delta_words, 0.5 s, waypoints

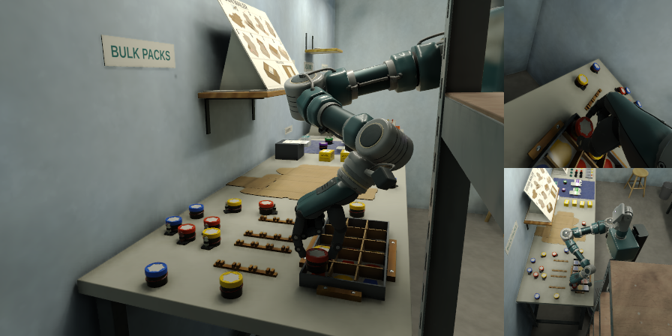R 108 306 618, -1 100 5, -99 -2 12, 23, tips 14 20 125, 15 71 126, 6 45 63, -10 43 56, -22 42 50. Base. Camera 367, -1 23 97, 100 3 0

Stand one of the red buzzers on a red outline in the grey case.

R down 19 tipaway 0 close 15t501510498i501490498m500499501r500500500l501499501 B500500500
